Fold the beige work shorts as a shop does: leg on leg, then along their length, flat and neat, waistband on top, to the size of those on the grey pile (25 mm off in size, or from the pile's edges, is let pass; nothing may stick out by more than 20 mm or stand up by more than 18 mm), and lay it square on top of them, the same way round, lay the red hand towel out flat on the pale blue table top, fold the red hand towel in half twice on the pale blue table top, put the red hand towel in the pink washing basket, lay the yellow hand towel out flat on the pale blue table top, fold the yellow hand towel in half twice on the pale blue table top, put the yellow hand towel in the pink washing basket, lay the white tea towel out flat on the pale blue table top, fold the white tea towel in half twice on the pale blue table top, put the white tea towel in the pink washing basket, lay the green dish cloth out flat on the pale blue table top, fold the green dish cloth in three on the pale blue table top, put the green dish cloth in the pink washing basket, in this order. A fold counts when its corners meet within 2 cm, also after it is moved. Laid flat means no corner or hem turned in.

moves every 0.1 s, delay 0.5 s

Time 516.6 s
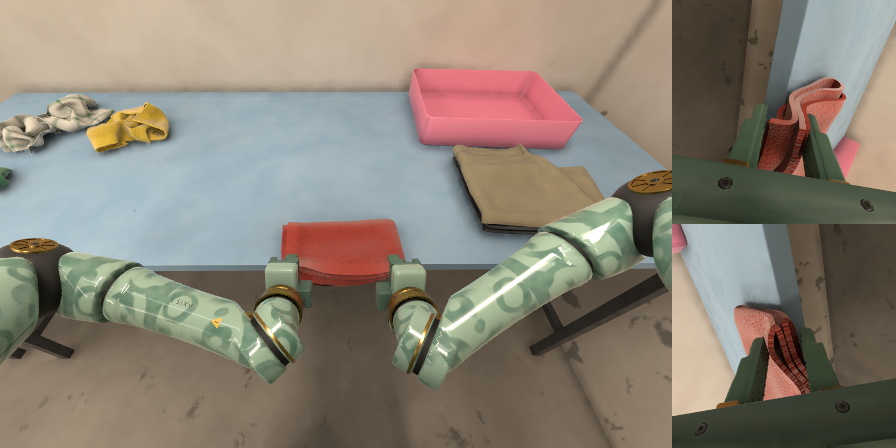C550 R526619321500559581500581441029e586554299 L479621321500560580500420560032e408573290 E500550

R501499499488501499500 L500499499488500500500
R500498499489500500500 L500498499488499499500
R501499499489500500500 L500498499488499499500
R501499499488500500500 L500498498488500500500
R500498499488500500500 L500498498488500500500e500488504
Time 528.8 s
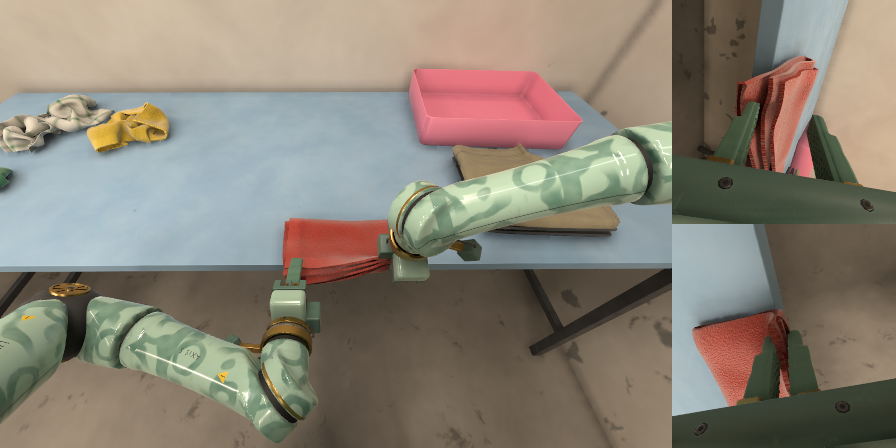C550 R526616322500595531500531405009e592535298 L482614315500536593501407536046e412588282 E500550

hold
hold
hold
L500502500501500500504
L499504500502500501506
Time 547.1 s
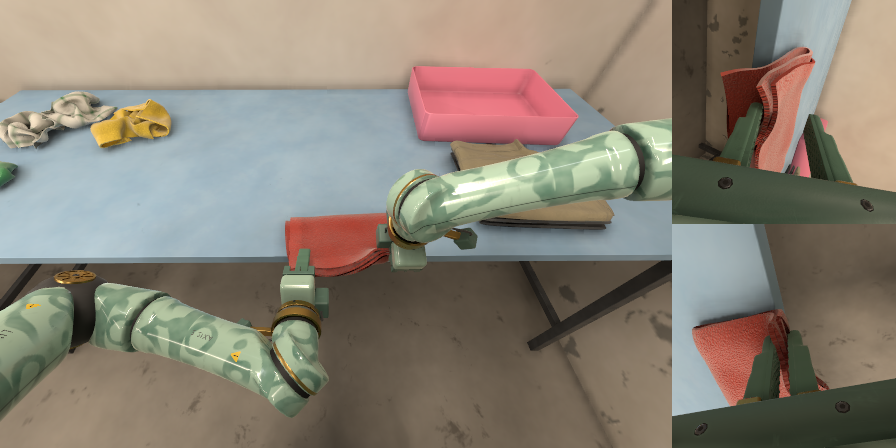C550 R526616327500595531500531405009e592536298 L485613319500537593500407537040e415585285 E500550

hold
hold
R500500500
hold
hold
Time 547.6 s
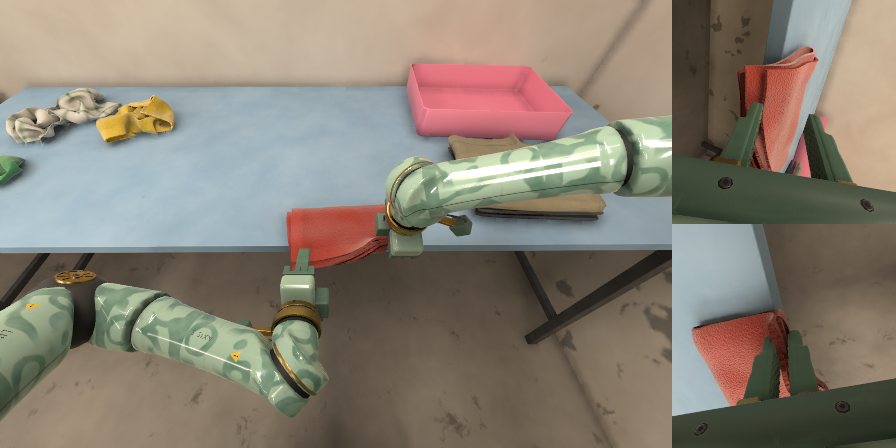C550 R526615334500595531500531405009e591536299 L486613319500537593500407537040e415585285 E500550

hold
hold
hold
hold
hold
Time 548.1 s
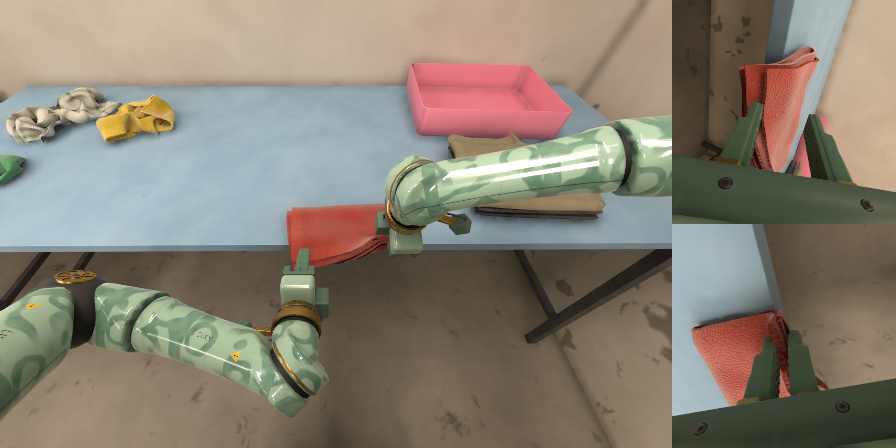C550 R526615334500595531500531405009e591536299 L485613319500537593500407537040e415585285 E500550

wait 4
L500503499503500500508
L500507498507500500522
L500512498512500500500
L500514497515500501515
L500516497516500501500
L500516497514500500507
L501514498511501500500
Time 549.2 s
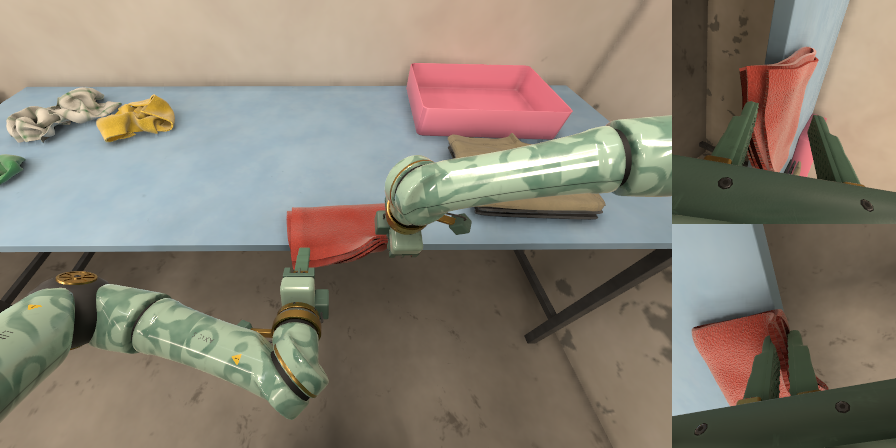C550 R526615334500595531500531405009e591536299 L485615319500532595500405532062e415586284 E500550

L501510498508501500500
L500505498505500500500
L500501499
hold
hold
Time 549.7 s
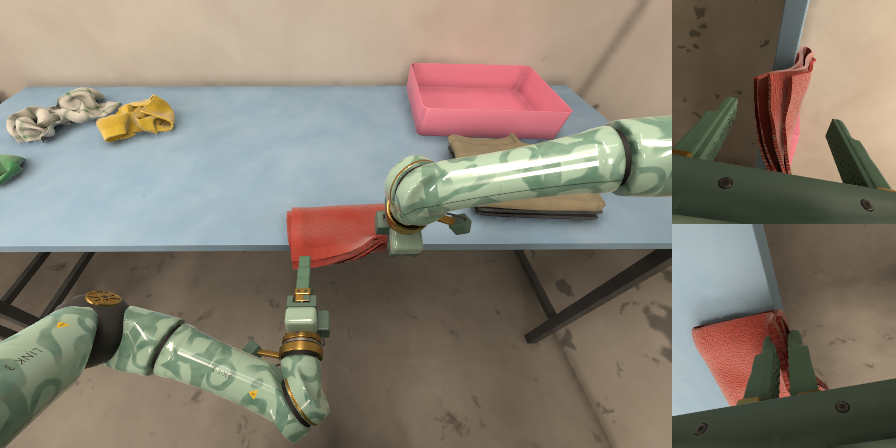C550 R526615334500595531500531405009e591536299 L486623318500507600500400507084e420593280 E500550

hold
L499500502
L499500504
L500499507e502494507
L500499509
L500500509501500500500
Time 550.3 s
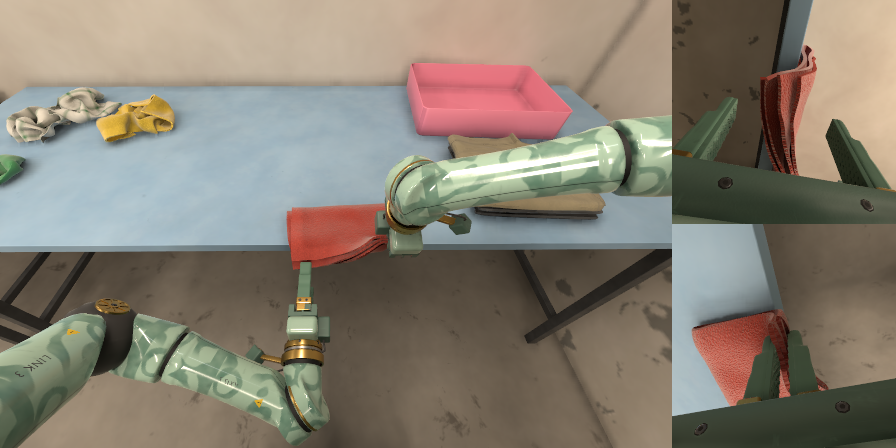C550 R526615334500595531500531405009e591536299 L486624318500503600500400503084e421594279 E500550

L499500509
L499500509
L499499509501500500500
L500499509
L500499509
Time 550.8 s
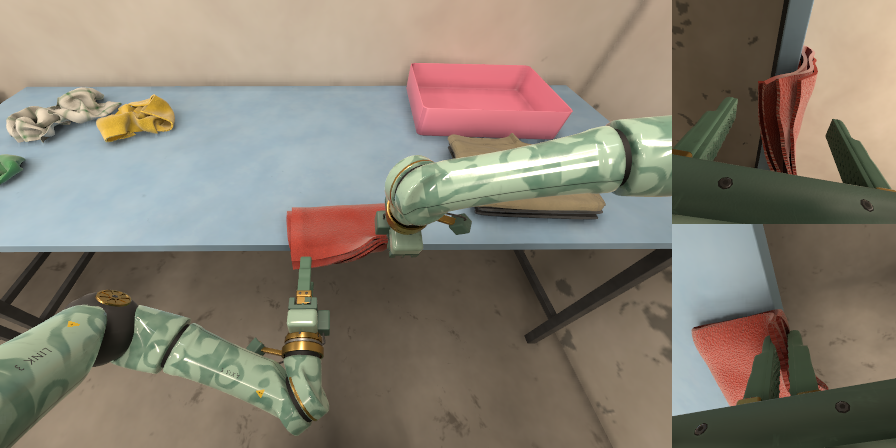C550 R526615334500595531500531405009e591536299 L486624321500502600500400502084e421592282 E500550

L500500510
L500500510501500500500
L500499510
L500498510
L500498511
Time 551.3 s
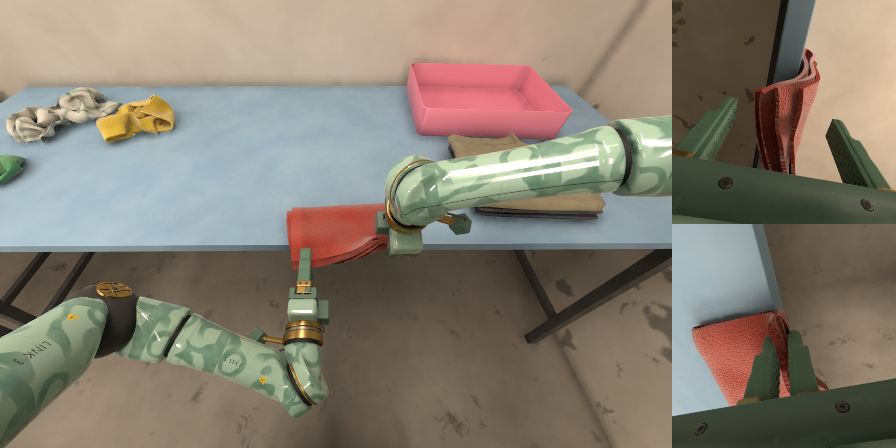C550 R526615334500595531500531405009e591536299 L485624326500501600500400501084e422590284 E500550

L500498510500500500493e503492507
L500497506
L500497502500500500494
L500496497
L500495493500500500493
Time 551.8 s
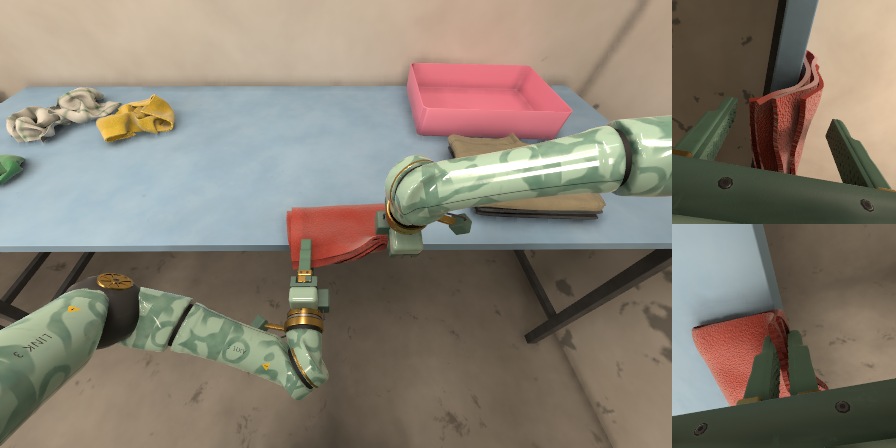C550 R526615334500595531500531405009e591536299 L485624332500500600500400500084e423588285 E500550

L500494491
L500494491500500500491
L500494493
L500494494500500500490
L500493496
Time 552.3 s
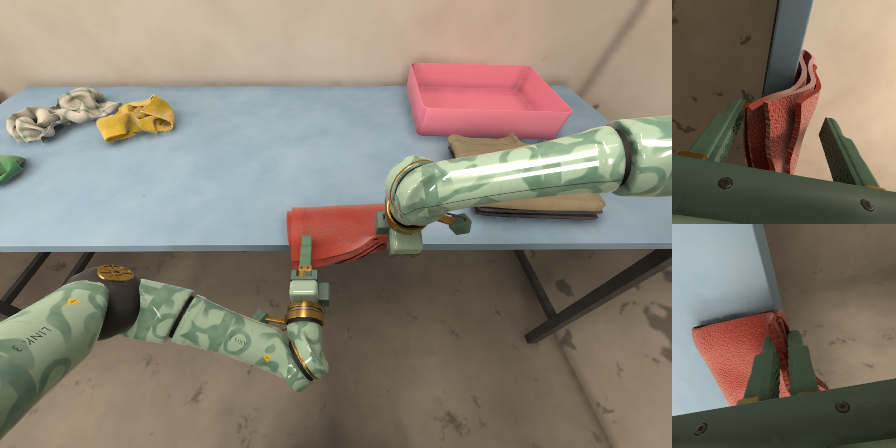C550 R526615334500595531500531405009e591536299 L485622333500500600500400500063e423586287 E500550

L500493497499500500496
L500494499
L500496500499500500500
L500498500
hold
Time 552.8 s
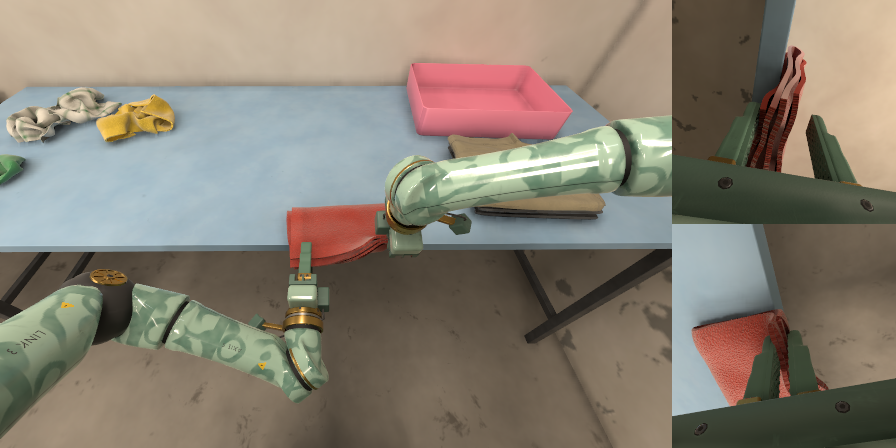C550 R526615334500595531500531405009e591536299 L485619329500501600500400501044e421587286 E500550

hold
hold
hold
L500500500497500500497
L500500501493500500494
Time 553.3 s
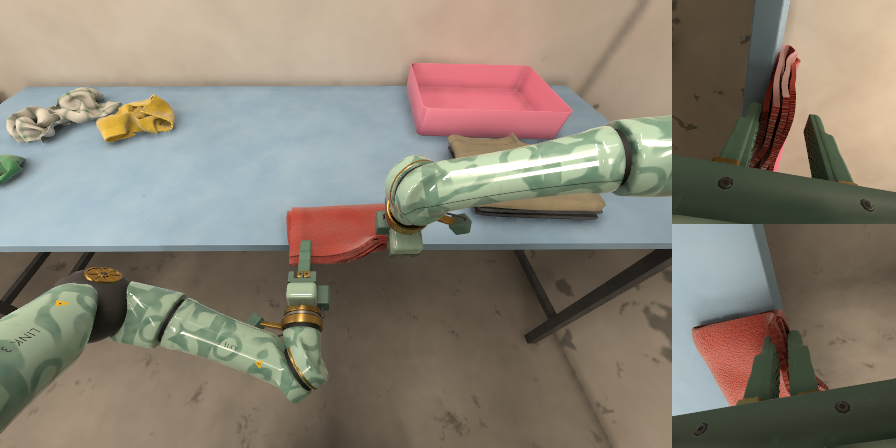C550 R526615334500595531500531405009e591536299 L485618329500502600500400502040e420586286 E500550

L500500502488500500500
L500501502485500499500e495487508
L500501502484500499500
L500500502483500500496
L500500502483500500500
L500500502484500500500
L500499502484500500500e496484508
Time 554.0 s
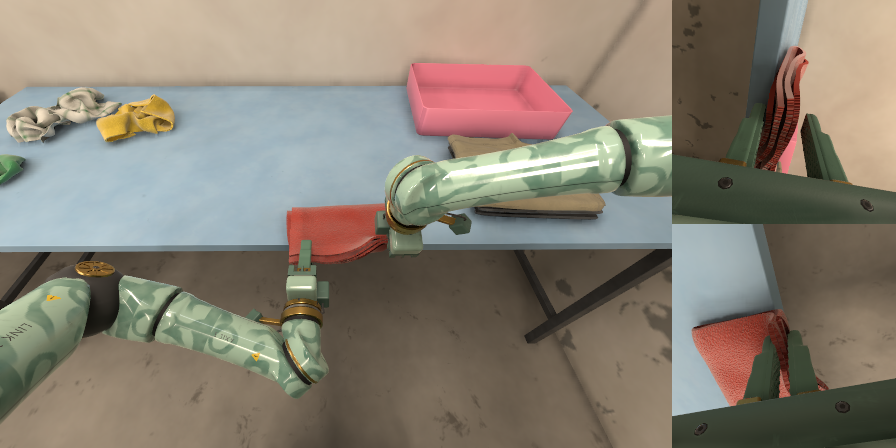C550 R526615334500595531500531405009e591536299 L485618330501518598500402518034e418582288 E500550

L500498502483500500500
L500498503483499500500
L500498503483499499497
L500498503484500499500
L500497503484500500500e497482507
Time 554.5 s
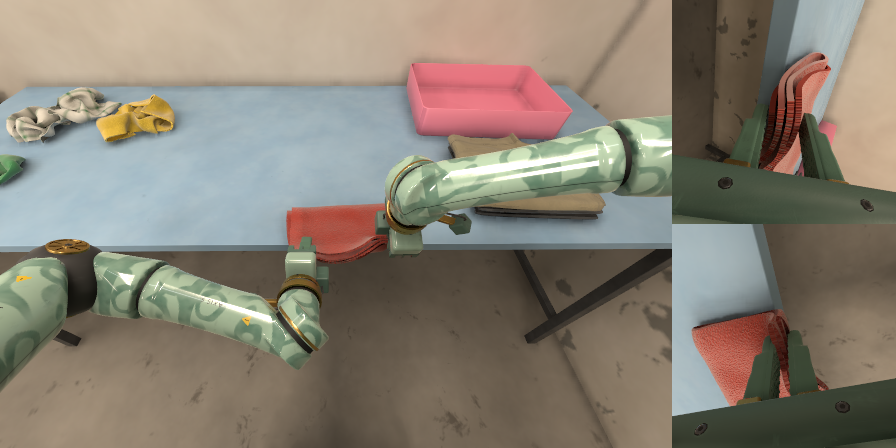C550 R526615334500595531500531405009e591536299 L486618331501546589500411546030e415575292 E500550

L500497502483500500500
L500497502483500500500
L500497503484500500500
L500497503484500499500
L501496503483500499500
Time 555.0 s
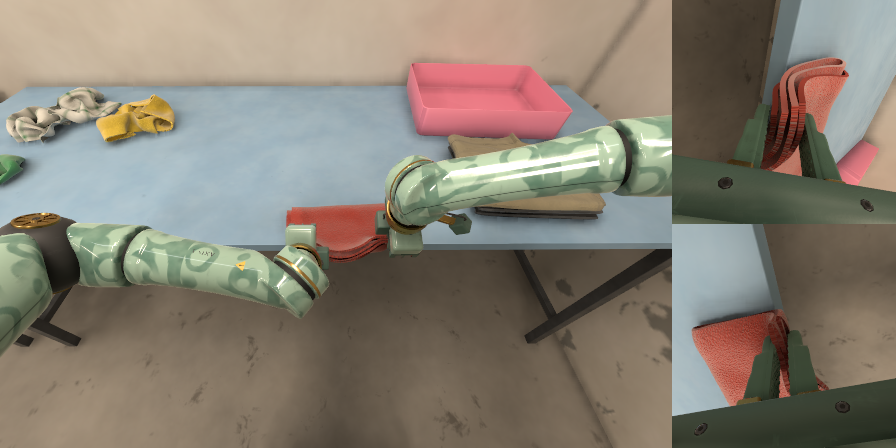C550 R526615334500595531500531405009e591536299 L485617333500571571500429571028e413567295 E500550

L500496504483500500500
L500496504484500500500
L500497503484500500500
L500497503487500499500
L501497502491500499500
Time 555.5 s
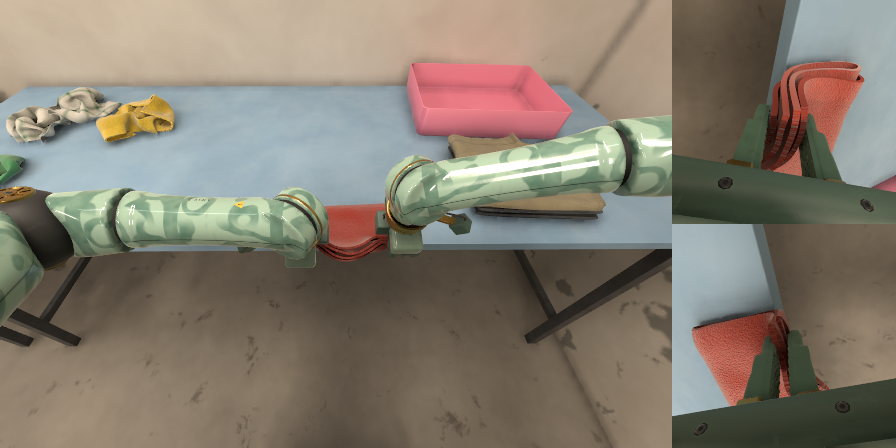C550 R526615334500595531500531405009e591536299 L485616334501589546500454589028e413560298 E500550

L501498501495500500500
L500499500
hold
hold
hold
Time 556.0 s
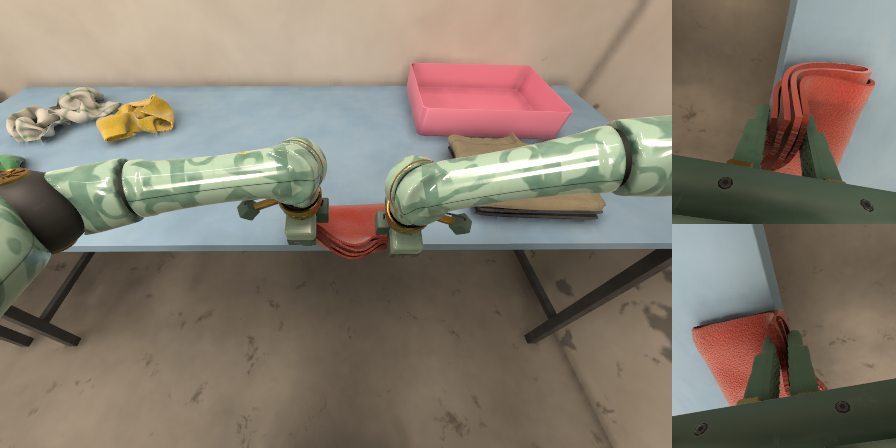C550 R526615334500595531500531405009e591536299 L485615336501597523500477597028e416557300 E500550

L500500499500500500490
L499500499500499500490
L499500500500499500490
L500500500501500500491
L500500500501500500494
L500500499500500500494
L500499499500500500495
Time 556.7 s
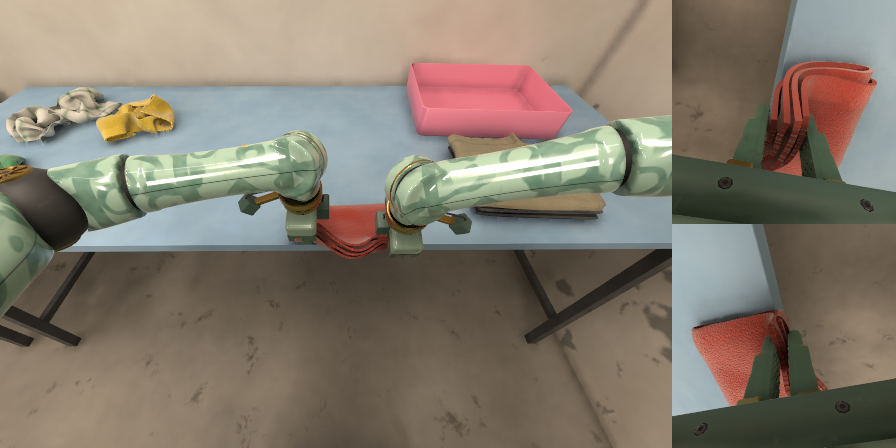C550 R526615334500595531500531405009e591536299 L486615336500598521501479598018e417556300 E500550

L500499499500500500495
L500499500500500500495
hold
hold
hold
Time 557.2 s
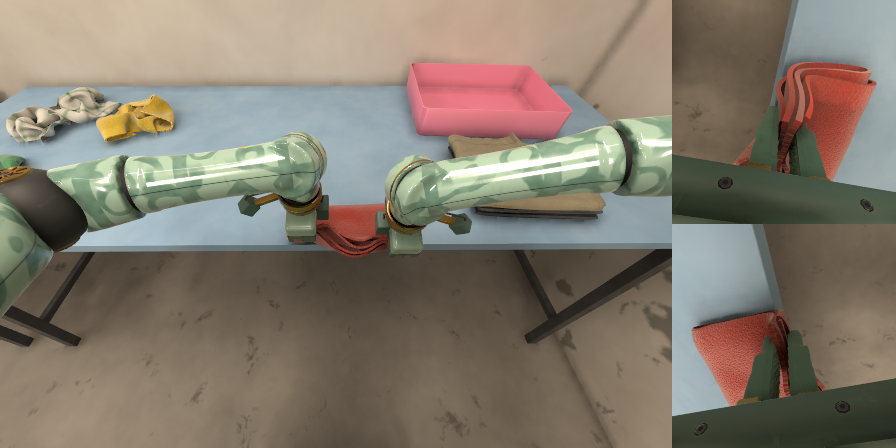C550 R526615334500595531500531405009e591536299 L485615336500598521500479598011e417556300 E500550

R500494504499500500500 L500496502501501500500
R500488509 L499491505503501500500
R501480514498500500500 L499485508504500500500
R501475518 L499480511505500500500
R501472520 L499476514505500500500
R501471520501500500500 L499474517505500500500
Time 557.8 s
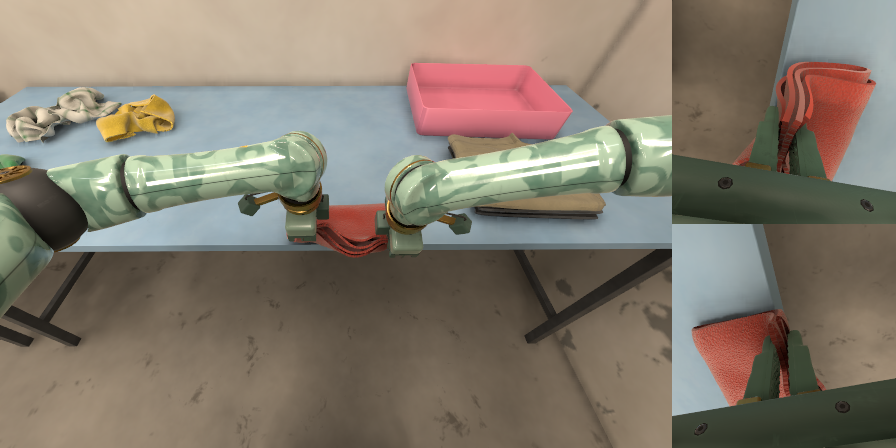C550 R526615335500595530500530405009e591536299 L485614337500598521500479598011e417556300 E500550

R501470520503500500500 L500471518505500500500
R501470519504500499500 L500469519505500501500
R501468517504500500500 L500468517505500500500
R501468515505500500500 L499467515505500500500
R501467513505501500500 L499466513505501500500
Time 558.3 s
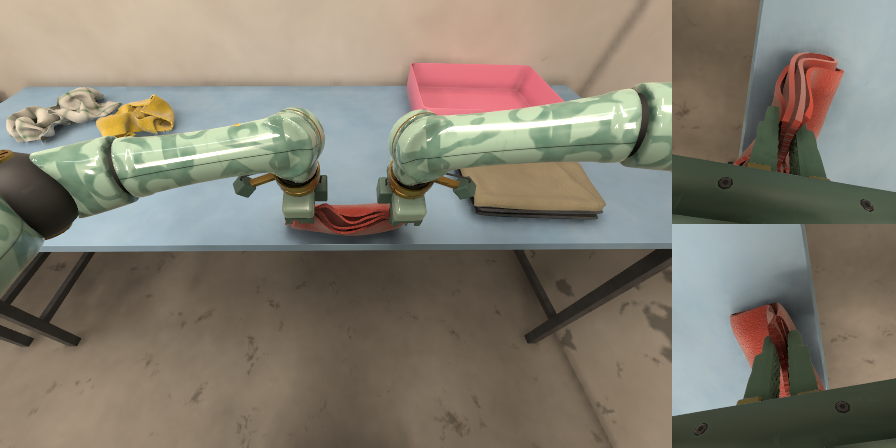C550 R527602344500596529500529404009e590530299 L485604343500596529500471596011e417550301 E500550

R500466511505500500500 L500466511506501500500
R500466509506500500500 L500466509506500500500
R500465509506500500500 L500465508506500500500
R500465507506500500500 L500464507506500500500
R500466506505500500500 L500465505505500500500
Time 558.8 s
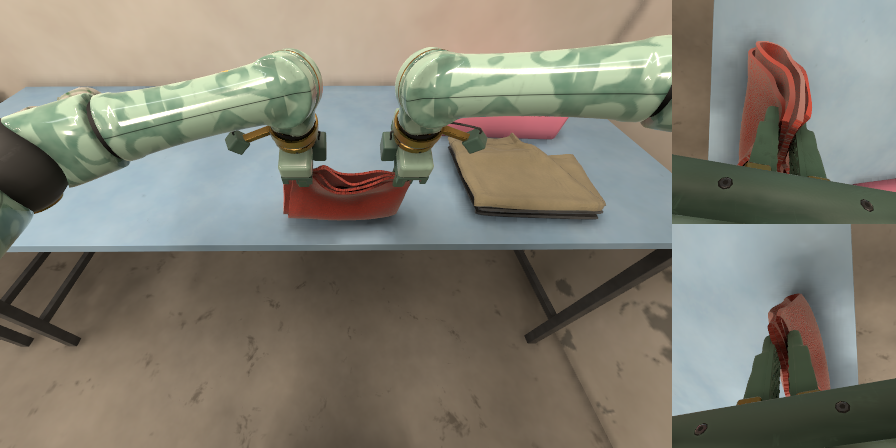C550 R527585353500593536499535407009e589522298 L485587353500593536501464593011e418541302 E500550

R500470504505500500500 L500470503504500500500
R500478502 L500478501504500500500
R500489500502500499500 L500488501
R500496500 L500496500
R500499500501500500500
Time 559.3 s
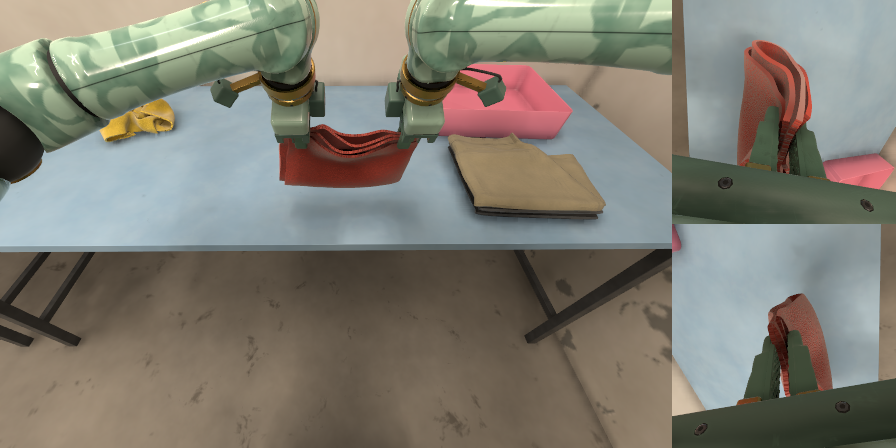C550 R527569357500590543500543410009e589516296 L485571357500590544501456590011e419534302 E500550

hold
hold
hold
hold
hold
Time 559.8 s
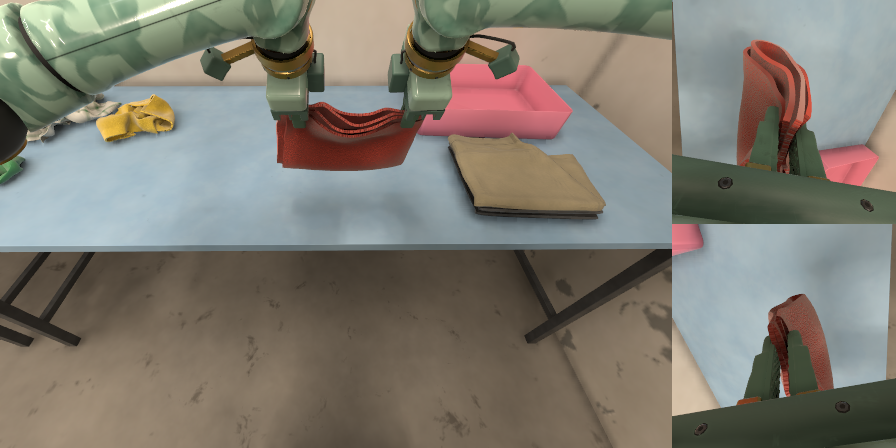C550 R527561358500589546500546411009e589512295 L485563357500588547501453588011e419529302 E500550

R500499499
hold
hold
hold
hold
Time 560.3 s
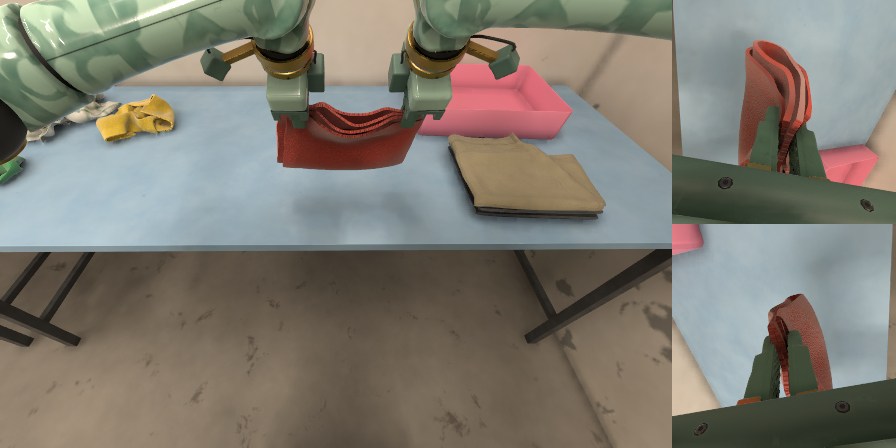C550 R527562358500589546500546411009e589512295 L485563357500588547501453588011e419529302 E500550

hold
hold
hold
hold
hold
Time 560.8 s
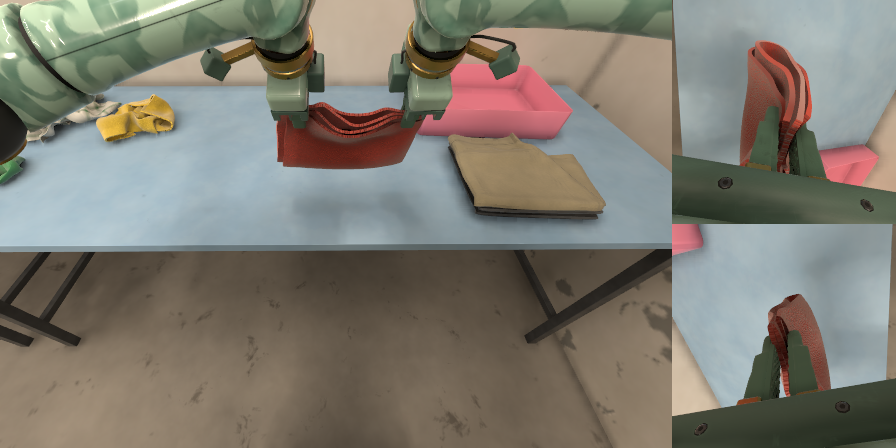C550 R527561358500589546500546411009e589512295 L485563357500588547501453588011e419529302 E500550

B501498500
B503497500
B504496500
B505494500
B506492500
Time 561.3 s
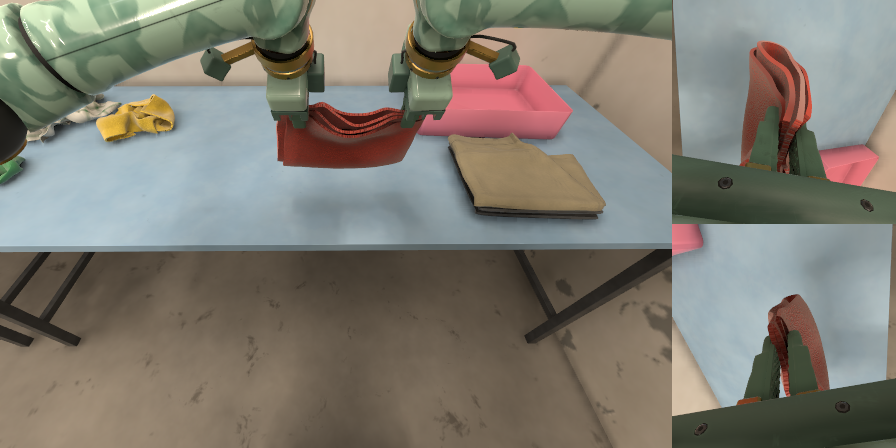C550 R527561358500589546500546411009e589512295 L485563357500588547501453588011e419529302 E500550

B508491500
B509490500
B510489500
B511488500
B512486500
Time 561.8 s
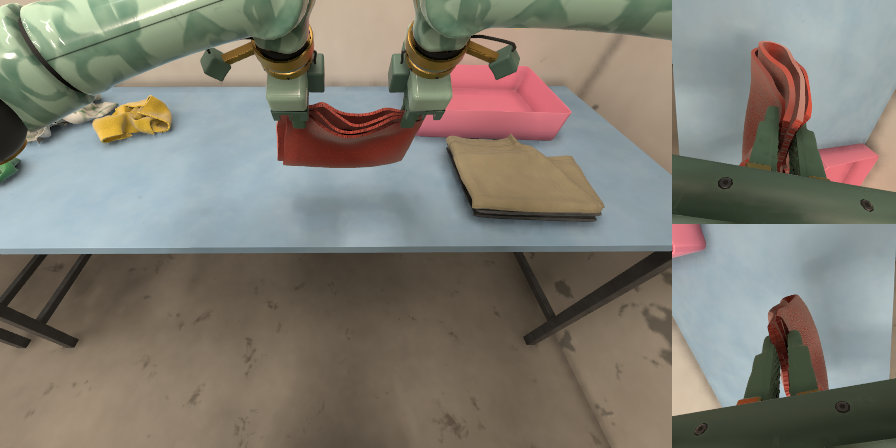C550 R527561358500589546500546411009e589512295 L485563357501588547501453588011e419529302 E500550

B513485500
B514484500
B515483500
B516481500
B517481500
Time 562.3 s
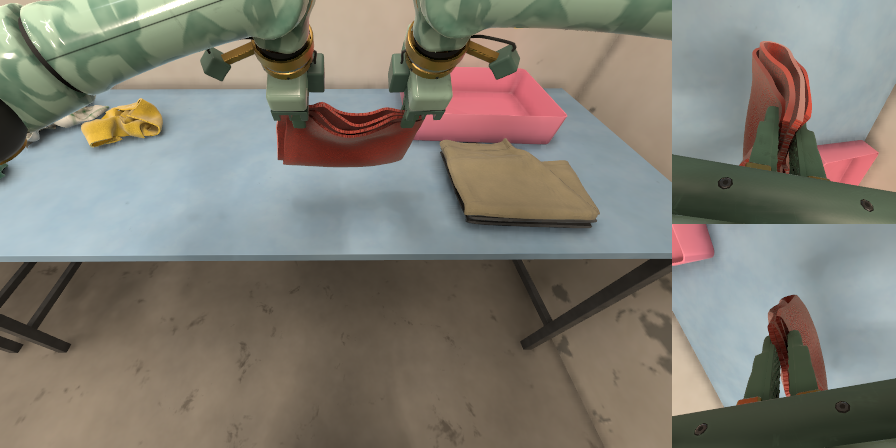C550 R527561358500589547500547411009e589512295 L485563357501588547501453588011e419529302 E500550

B518480500
B519479500
B520477500
B520477500
B521476500
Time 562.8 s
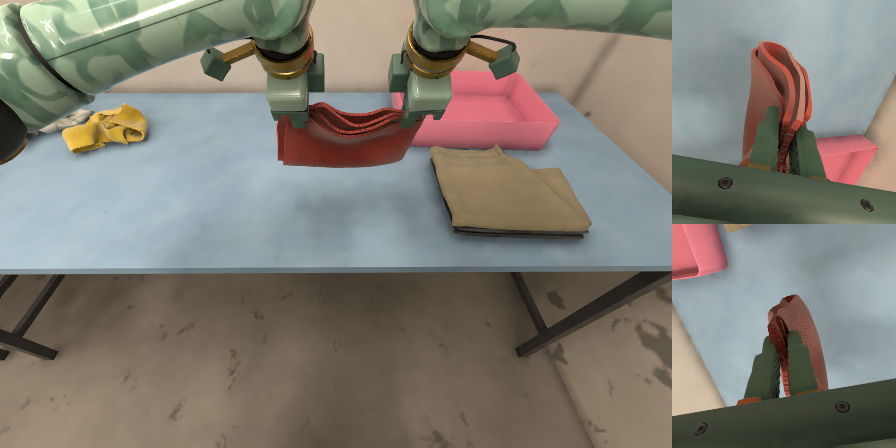C550 R527561358500589546500546411009e588512295 L485563357501588547501453588011e419529302 E500550

B521476500
B522475500
B522475500
B523474500
B523474500
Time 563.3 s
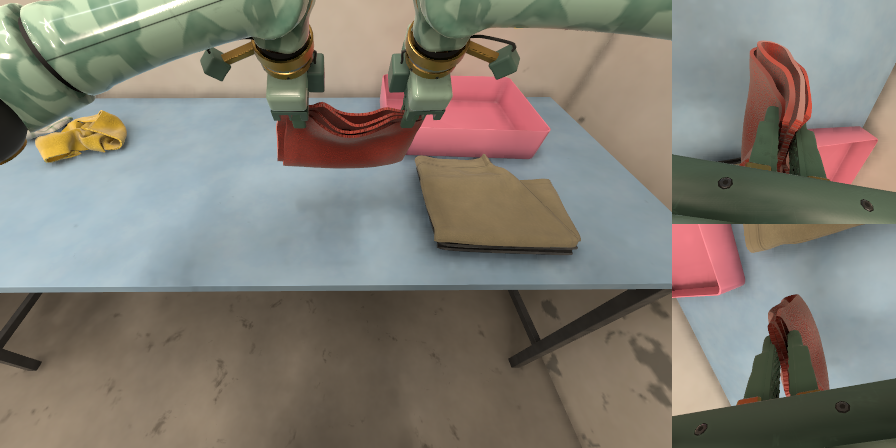C550 R527561358500589546500546411009e589512295 L485563357500588547501453588011e419529302 E500550

B523473500
B523473500
B524473500
B524473500
B524473500
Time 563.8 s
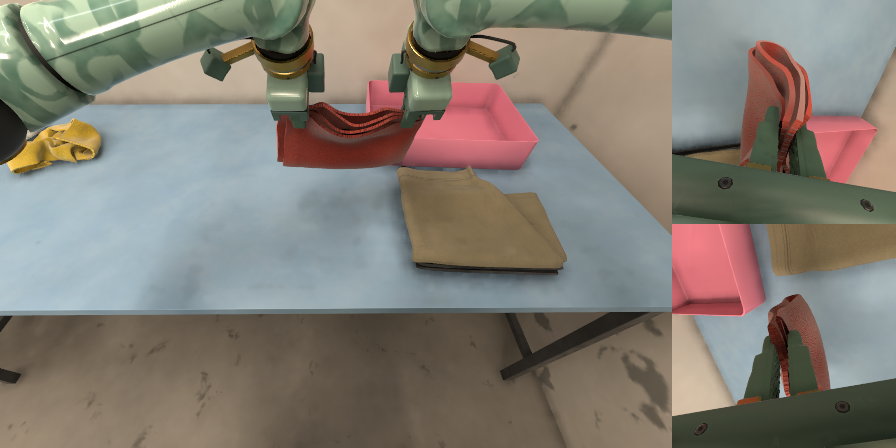C550 R527561358500589546500546411009e587512293 L485563357501588547501453588011e418529301 E500550

B523473500
B523473500
B523474500
B523474500
B523474500
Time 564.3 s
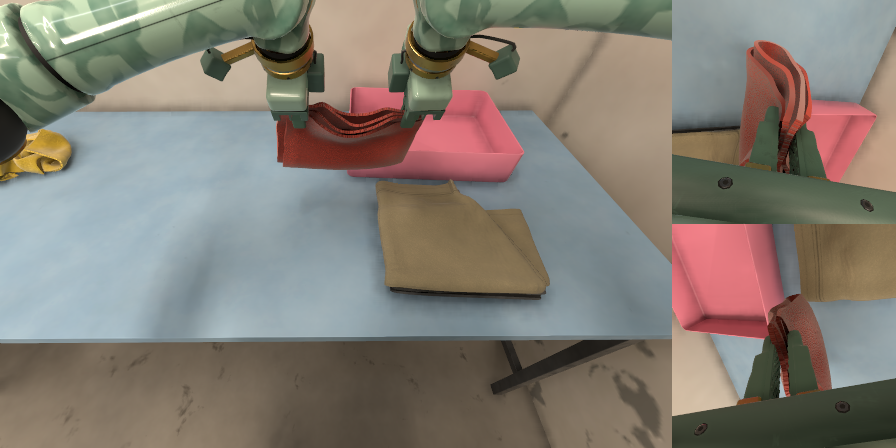C550 R527562358500589546500546411009e589512294 L485563357500588547501453588011e419529302 E500550

B522475500
B522475500
B521476500
B520477500
B520477500
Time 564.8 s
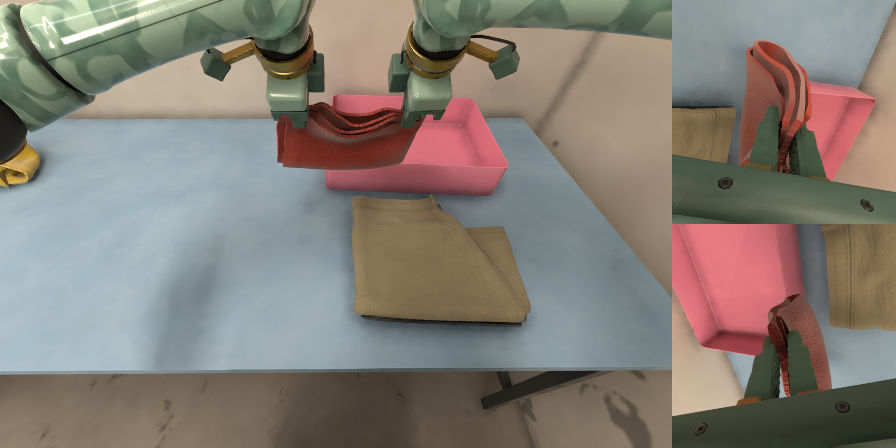C550 R527562358500589546500546411009e589512294 L485563357501588547501453588011e419529302 E500550

B520478500
B519479500
B517480500
B516481500
B516482500
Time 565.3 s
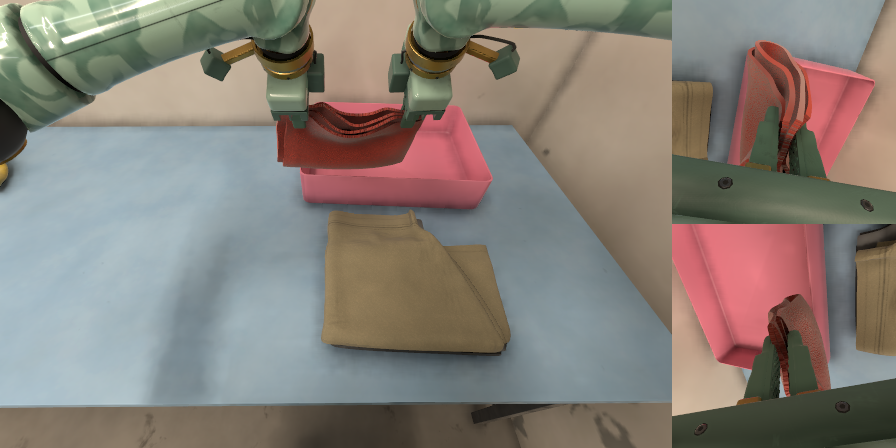C550 R527561358500589546500546411009e589512295 L485563357501588547501453588011e419529302 E500550

B515483500
B514484500
B513485500
B512487500
B510488500
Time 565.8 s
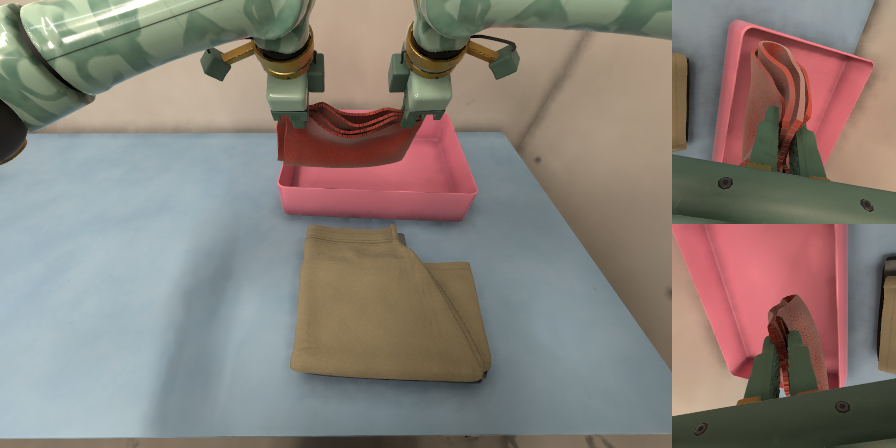C550 R527561358500589547500547411009e589512295 L485563357500588547501453588011e419529302 E500550

B509489500
B508490500
B507492500
B506494500
B505495500
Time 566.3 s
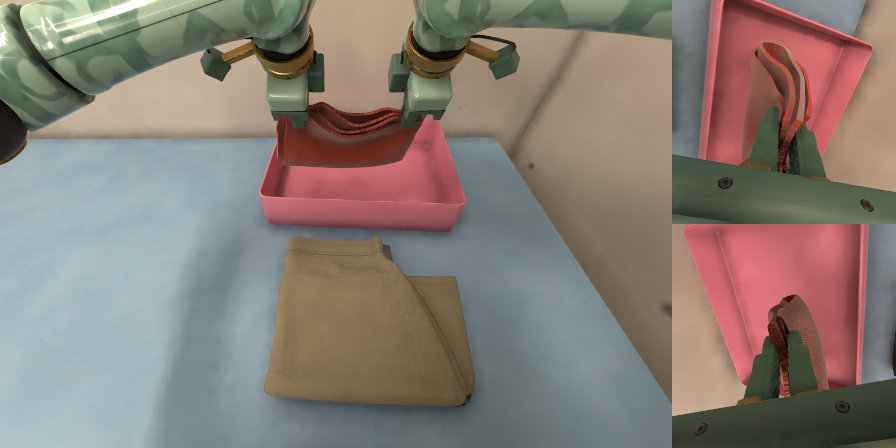C550 R527562358500589546500546411009e588512294 L485563357500588547501453588011e419529301 E500550

B504496500
B502497500
hold
hold
hold
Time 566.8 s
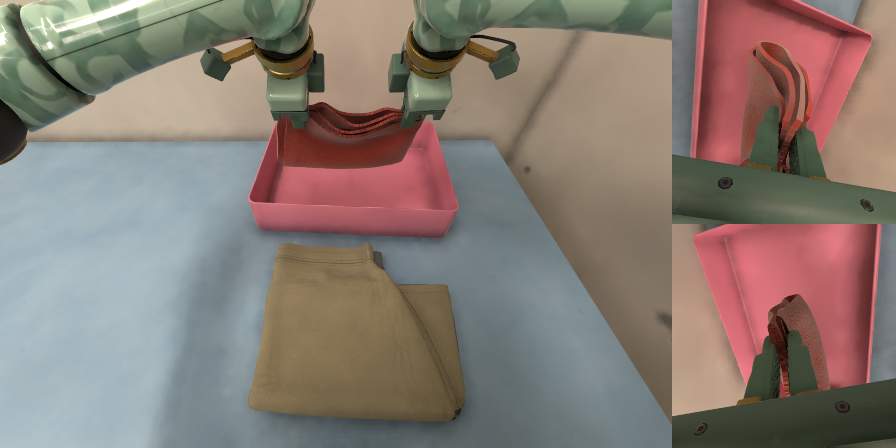C550 R527562358500589546500546411009e589512294 L485563357500588547501453588011e419529302 E500550

hold
hold
R500499499500500500500
hold
hold
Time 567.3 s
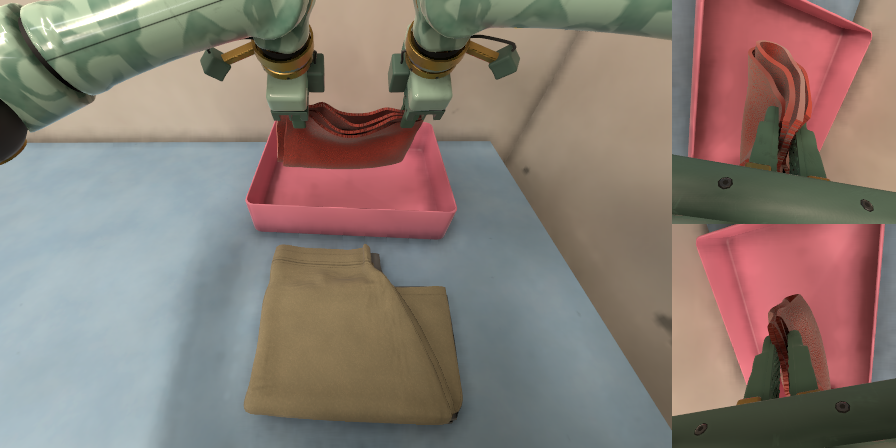C550 R527561358500589547500547411009e589512295 L485563357501588547501453588011e419529302 E500550

hold
hold
hold
hold
hold
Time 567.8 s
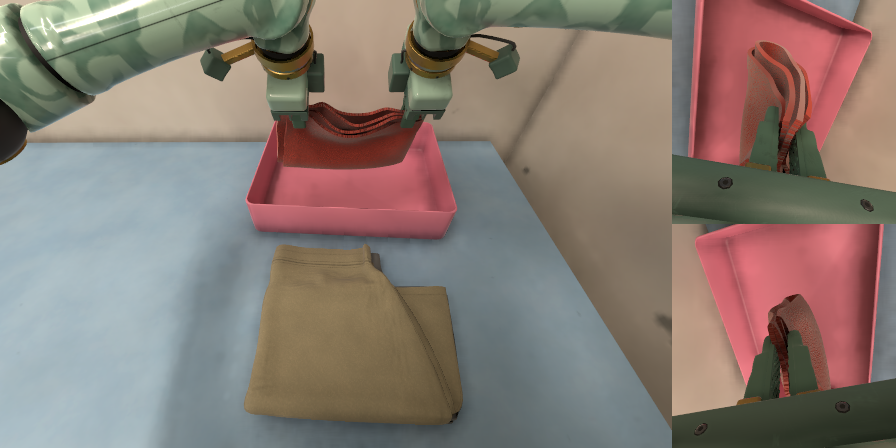C550 R527561358500589546500546411009e589512295 L485563357501588547501453588011e419529302 E500550

hold
hold
hold
R499501507503500500500 L498501507502500500500
R497502516505501500500 L496502517505500500500
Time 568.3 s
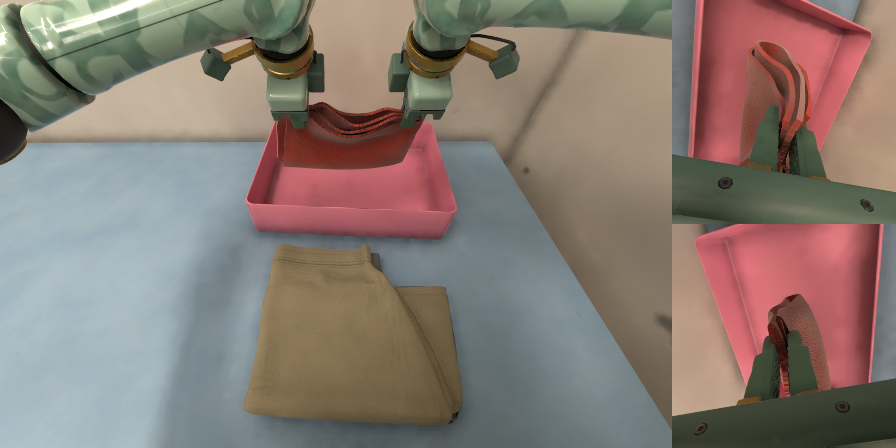C550 R527561358500589546500546411009e589512295 L485563357501588547501453588011e419529302 E500550

R495506526507501500500 L494506528507501500500
R494509532509501500500 L492509534509501500500
R495511534510501500500 L492511536510501500500
R496512532511501499500 L493512535510501500500
R497514530510501499500 L494515532510501500500
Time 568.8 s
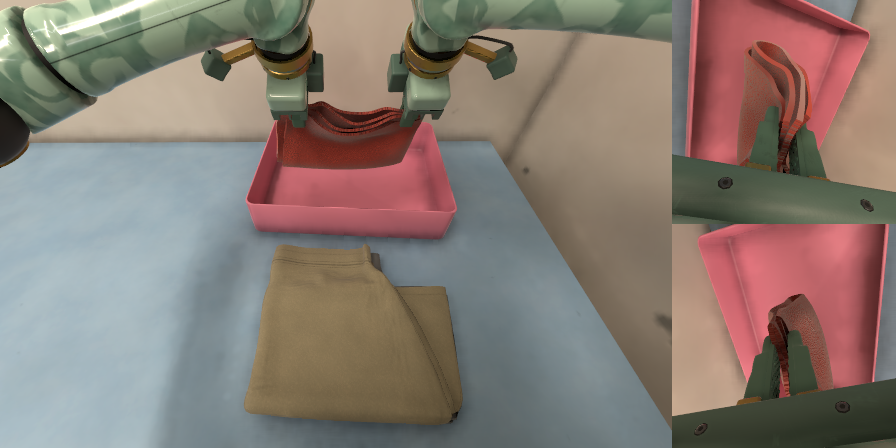C550 R527562360500588548500548412009e588513295 L484563360501587549501451587011e419529302 E500550

R498517528509501500500 L495517530509501500500
R498520527508501500500 L495521529509501500500
R498523526508501500500 L496524528508501500500
R498527524509501500500 L496527527508501500500
R499528522509501499500e488520504 L496528525508501500500
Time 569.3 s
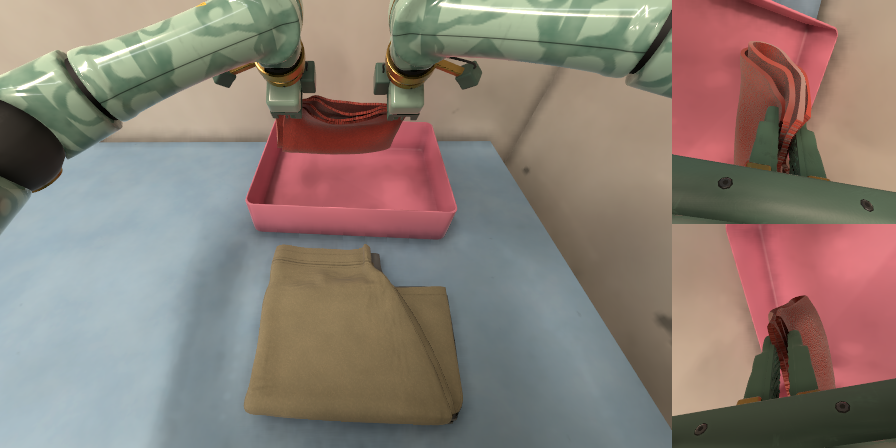C550 R524569378502579561498561421009e580521300 L481570379502579562502438579011e421539303 E500550

R501524517507501499500e488516504 L497524519507501500500
R501518512505501500500 L498518512506500500500
R501509506 L499509506
hold
L499499499
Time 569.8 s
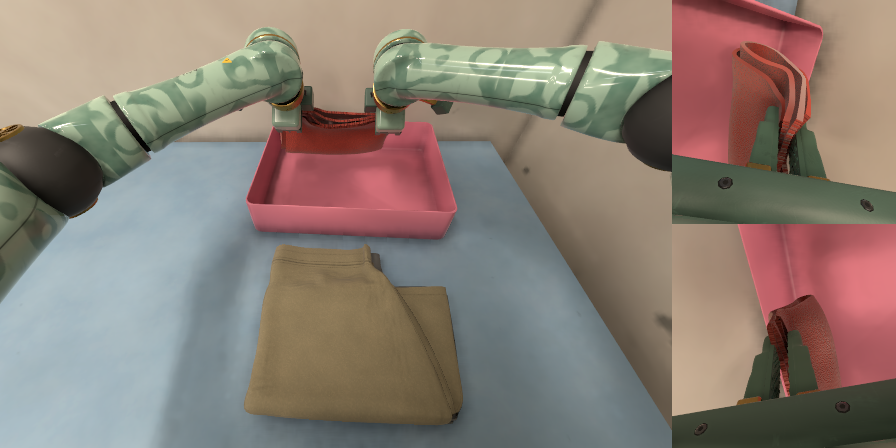C550 R523580391503571570497570429009e575530303 L479582393504571570503430571011e425546303 E500550

R502500499
hold
L499499500
hold
hold
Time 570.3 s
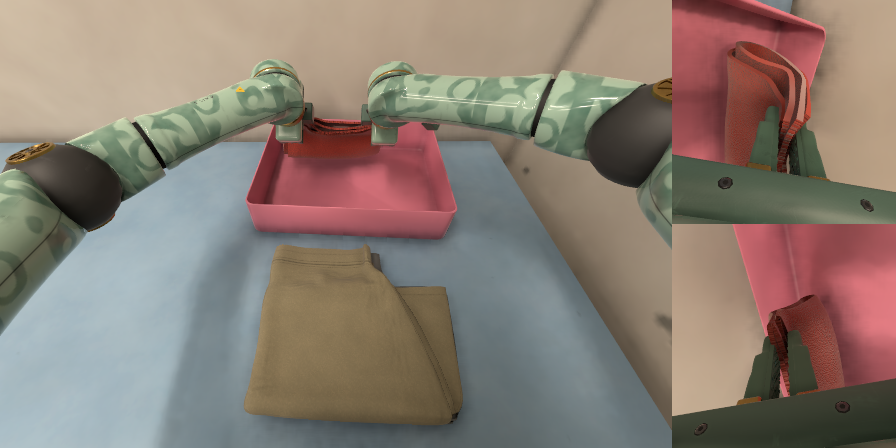C550 R523587395503567574496574433009e571536304 L479588397504567574503426567011e427551303 E500550

hold
hold
hold
hold
hold
